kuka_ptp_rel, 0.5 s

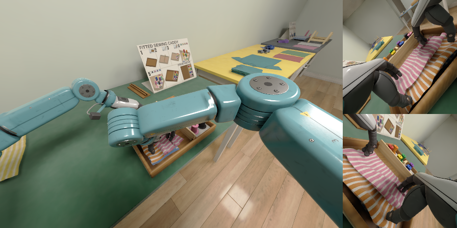R joints 112 -7 -99 96 -108 110 -39, 480 39 820, 0 0 -100, 75 -66 0, 70, tips 15 5 124, 21 89 125, 4 90 125. L joints 88 48 -67 96 91 -59 -20, 602 164 827, 5 -6 -100, -48 88 -8, 60, tips 15 -10 124, 21 -84 125, 4 -84 125. Torso joints 141. Base. Head 0 42. Camera 230 0 1198, 74 0 -67, 0 -100 0

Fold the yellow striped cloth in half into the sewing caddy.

R: PTP_REL {A1 3.17, A2 0.21, A3 3.48, A4 0.93, A5 3.27, A6 2.71, A7 -0.48}
R: GRIP(69.8)
L: PTP_REL {A1 4.65, A2 -1.92, A3 0.28, A4 -1.46, A5 0.92, A6 -6.84, A7 2.39}
L: GRIP(60.5)
